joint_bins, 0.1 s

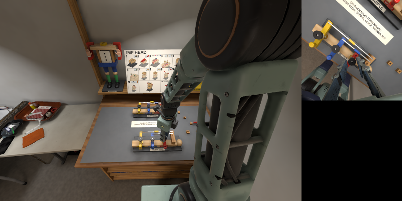R joints -11 14 -3 137 1 29 -47, 343 47 990, -1 0 -100, 82 -58 0, 33. Torso joints 446. Base. Camera 3 133 1587, 73 -2 -68, -2 -100 0

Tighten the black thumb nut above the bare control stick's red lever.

140 128 139 128 126 128 84 61 128 128 128 128
